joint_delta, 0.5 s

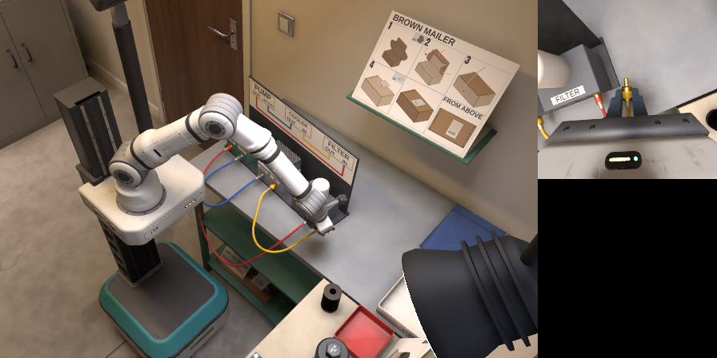R joints -28 44 97 39 31 110, 571 357 107, 5 39 -92, 91 -39 -12, 16. Torso joints 564. Base. Camera 1033 -466 1374, -44 50 -75, 74 68 2

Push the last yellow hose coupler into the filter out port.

R505432697747421140484 B500500500
